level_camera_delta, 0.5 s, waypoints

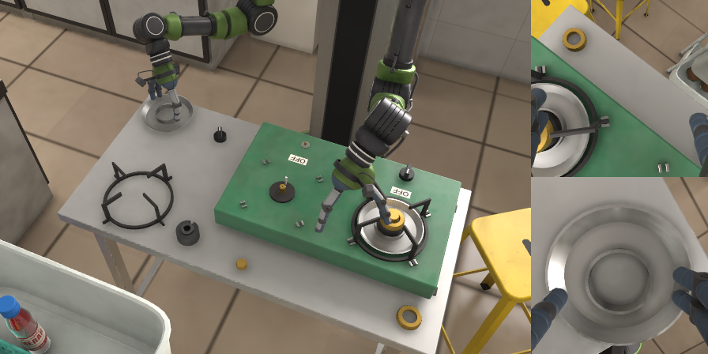R -280 1166 1174, -8 99 -6, -61 0 79, 97, tips 0 -58 146, 12 57 146, -12 57 146. L 203 1006 663, 8 91 -41, -98 0 -19, 126, tips 0 75 145, 12 -74 147, -12 -74 147. Base. Camera 1211, 1 79 61, 100 -1 0

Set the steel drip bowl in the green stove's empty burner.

R500524499500500499482t500509500i500489500m500489500 L500500500 B500500500
